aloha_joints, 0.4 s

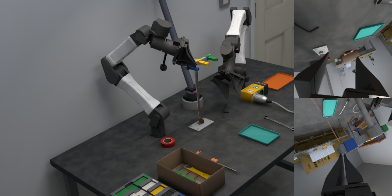R joints 17 -49 102 63 72 8, 207 -194 333, 73 55 -41, -48 84 26, 5. L joints 65 -26 141 17 93 -39, 224 35 108, 36 -66 -66, 87 -1 49, 75. Camera 1436 -1501 1056, -69 58 -43, 68 73 -11
[1.128, -0.461, 2.455, 0.302, 1.616, -0.673, 1.00, 0.296, -0.855, 1.779, 1.097, 1.255, 0.141, 0.07]

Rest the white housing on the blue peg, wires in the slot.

[1.128, -0.461, 2.455, 0.302, 1.616, -0.673, 1.00, 0.304, -0.869, 1.788, 1.091, 1.258, 0.142, 0.03]
